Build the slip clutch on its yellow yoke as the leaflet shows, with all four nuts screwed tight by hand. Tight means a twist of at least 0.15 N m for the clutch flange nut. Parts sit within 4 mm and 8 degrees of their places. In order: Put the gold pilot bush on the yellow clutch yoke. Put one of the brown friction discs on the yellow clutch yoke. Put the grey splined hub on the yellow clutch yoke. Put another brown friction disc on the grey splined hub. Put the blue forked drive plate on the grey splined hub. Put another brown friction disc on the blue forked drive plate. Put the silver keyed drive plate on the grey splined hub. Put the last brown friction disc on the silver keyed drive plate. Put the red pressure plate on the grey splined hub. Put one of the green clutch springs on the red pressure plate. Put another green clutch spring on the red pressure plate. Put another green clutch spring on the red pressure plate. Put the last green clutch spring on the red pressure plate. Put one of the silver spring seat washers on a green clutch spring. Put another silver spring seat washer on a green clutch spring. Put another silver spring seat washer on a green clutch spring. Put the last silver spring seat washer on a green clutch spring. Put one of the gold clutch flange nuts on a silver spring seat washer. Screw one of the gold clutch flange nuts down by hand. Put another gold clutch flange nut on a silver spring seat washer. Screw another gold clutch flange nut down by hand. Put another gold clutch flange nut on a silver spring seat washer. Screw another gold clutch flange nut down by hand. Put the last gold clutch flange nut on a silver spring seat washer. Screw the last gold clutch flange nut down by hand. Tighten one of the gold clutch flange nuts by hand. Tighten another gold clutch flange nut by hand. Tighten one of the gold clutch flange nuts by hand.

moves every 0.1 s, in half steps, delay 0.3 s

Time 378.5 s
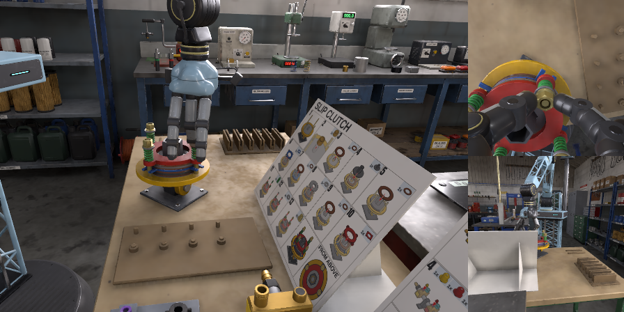C524 R479568431500600500489500401016t500478676i530595676m500518679r470595676e401418463

R496474499500494500500t500491500i500515492m500510499r500516491
R478460496500488500500i500517491r500520489
R455456490500478500500t500495500i500516490m500506500r500520488
R422468484500464500500i500515490m500501500r500515489
R401486482500454500500i500513491
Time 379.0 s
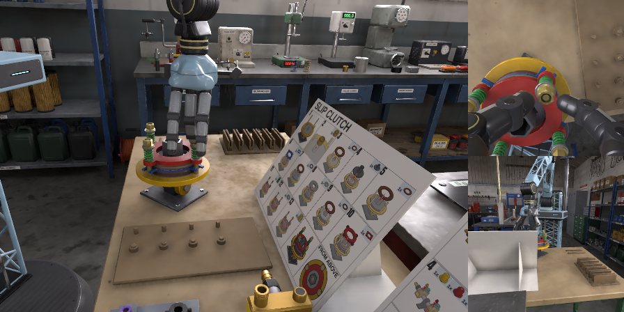C524 R478564432500600500493500400028t500473676i530603672m500525678r470604672e400416463

R399504482501454502500i500510492
R416518486501462502500r500505496
R449534490501476502500i500503497
R476542497501488502500i500504496
R493536498
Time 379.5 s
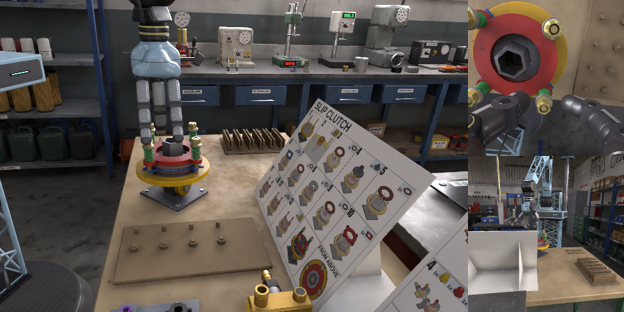C524 R457560428501600500527500404034t500470676i530622660m500528678r470621661e385405457

R500524500
R500510500i500503497
hold
R500500500
Ri500503497
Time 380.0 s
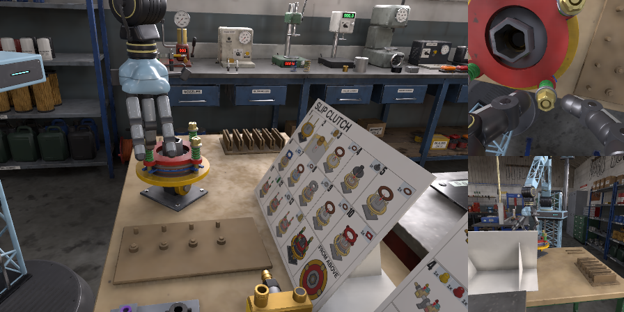C524 R452568427500600500535500406034t500470676i530621660m500528678r470625657e387406453

Rt500501500i500504496m500499500
R499500498t500505500m500495500
R498500499t500508500m500492500
R498500499500496500500t500511500m500489500
R498500499499492498500t500502500m500499500
Rt500506498i500503497m500491497r500497502
R499500498500500500500t500513495i500500499m500480492r500494505
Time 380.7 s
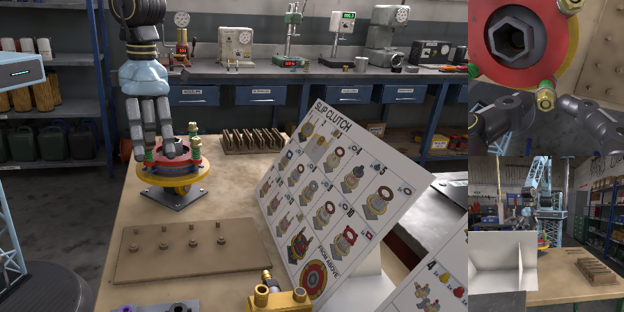C524 R452568427500600500535500406024t500475676i530620661m500523678r470625657e387406453

R500500500500516500500t500521491i500497503m500469485r500493506
R500500500500532500500t500521491i500495504m500470485r500492506
R500500500500540500500i500495504m500471486r500492506
R500500500501540502500i500494504r500492506
R500498500500540500500i500495504r500492505
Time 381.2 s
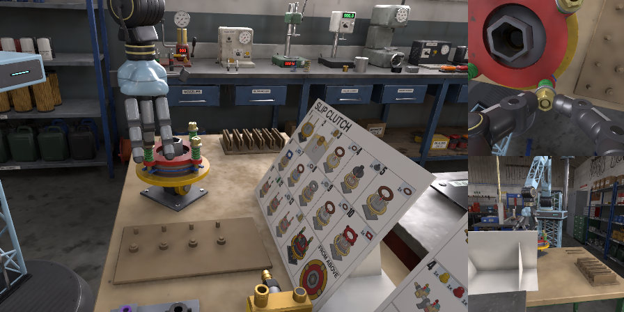C524 R452568426501600500532500405013t500480675i530616665m500516677r470619662e387406453

R500500500500540500500r500492505
R500500500500536500500i500495503r500492505
R500500500500532500500i500497502r500492505
R500500500500528500500i500497502r500492505
R500500500500528500500i500497502r500494503
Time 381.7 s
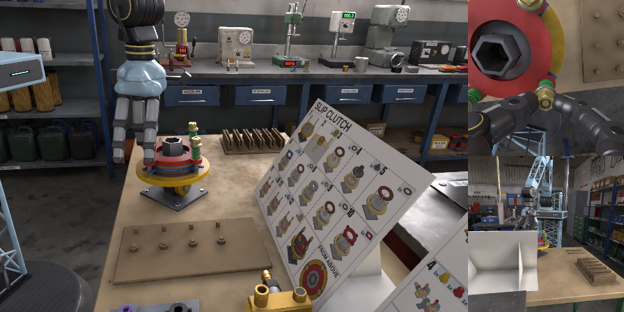C524 R451568427500600500496500400012t500480675i530609669m500516677r470607670e388407458

R500500500500530500500i500498501
R500500500500530500500
R500500500501528502500r500498501
R500500500501528502500i500499501r500497501
R500500500500530500500
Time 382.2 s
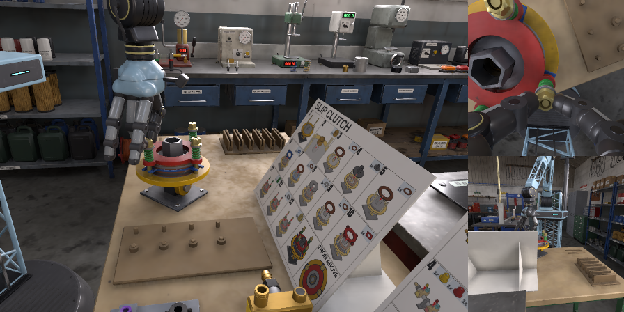C524 R451568427501600500470500405013t500480675i530604673m500516677r470597675e389407461

R500500500500530500500
R500500500500522500500i500503498
R500500500500514500500
R500500500500512500500
R500500500500498500500
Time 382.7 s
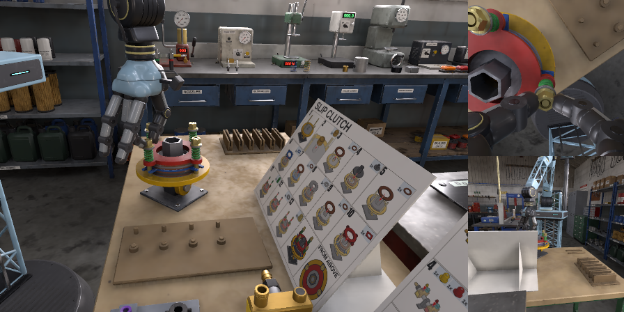C524 R451568427500600500447500415013t500480675i530604673m500517677r470594676e390408465

hold
hold
hold
hold
R500500500500506500500
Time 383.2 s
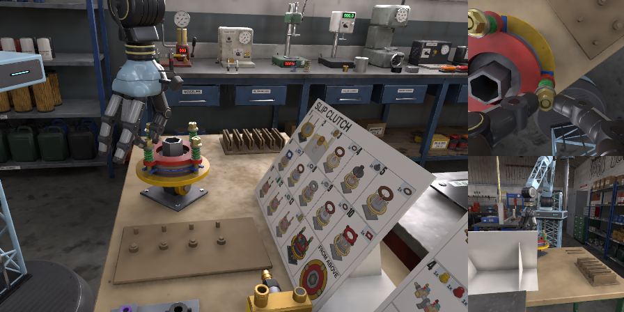C524 R451568427500600500446500416013t500481675i530605672m500517677r470594676e390409465

R500500500500512500500
R500500500500516500500
R500500500500518500500
R500500500500518500500
R500500500500516500500
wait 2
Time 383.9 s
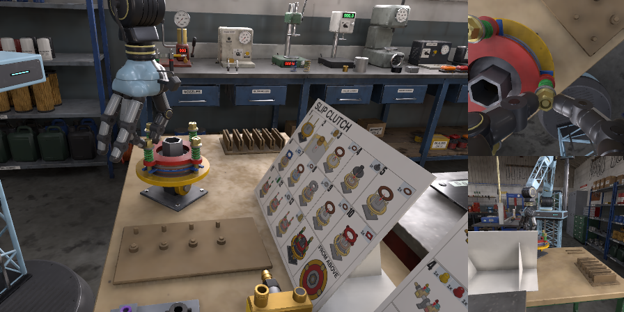C524 R451568427500600500439500421013t500480675i530605672m500517677r470594676e390409467

R500498500502496499500t500515494m500477490
R500498500502492499500t500505498i500501499m500492497
R500498500500500500500t500499500i500501500m500499500
R500496500500508500500m500501500
R500498500500502500500i500502499
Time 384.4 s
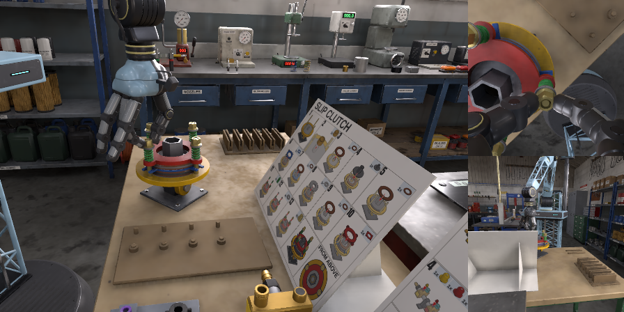C524 R452568427500600500435500424013t500480675i530605672m500517677r470594676e390409467

R498496501500494500500t500499500m500500499
R498486501500492500500t500497500m500502500r500502499
R500474500500494500500t500492500i500507495m500508500r500511494
R503462503500482500500t500492500i500510493m500509500r500519489
R504458507500466500500t500494500m500506500r500520488
